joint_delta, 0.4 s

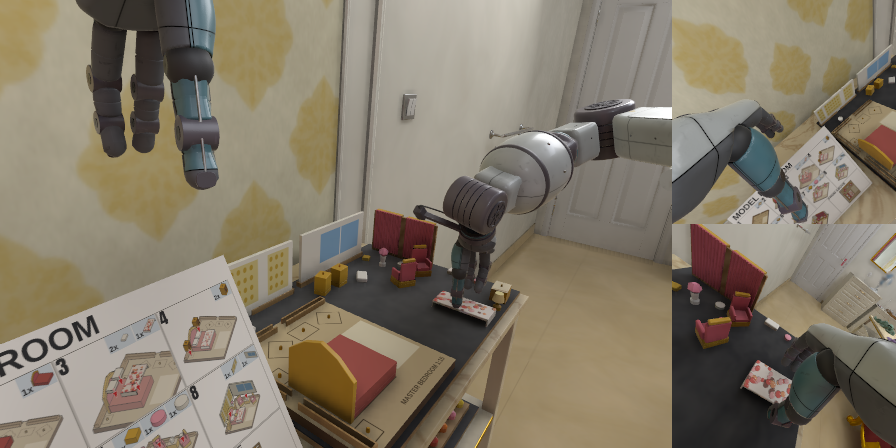R joints 117 42 -108 129 67 -112 165, 544 -185 864, 0 1 -100, 24 -97 -1, 72, tips 21 12 153, 29 104 155, 6 104 154. L joints 90 108 -32 132 98 -74 33, 464 452 1228, 0 0 -100, -100 0 0, 119, tips 22 14 152, 30 -130 154, 6 -130 154. Torso joints 422. Base. Camera 130 564 1287, 70 -63 -34, -65 -76 5

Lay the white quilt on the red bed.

R505495488493507505510501t500501500i500500500m500501500 L500500499500499501500500 B500500500
